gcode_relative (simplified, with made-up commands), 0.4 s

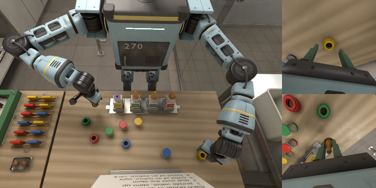R 316 -269 98, 1 -1 -100, -56 -83 0, 22. L 589 315 62, 0 0 -100, 65 76 1, 68. Base. Camera 678 -50 863, -48 5 -88, 2 100 4

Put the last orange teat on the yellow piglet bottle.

T1 G91 G1 X-7.6 Y58.0 Z73.5 A0.2 B0.1 C7.8 S16.7
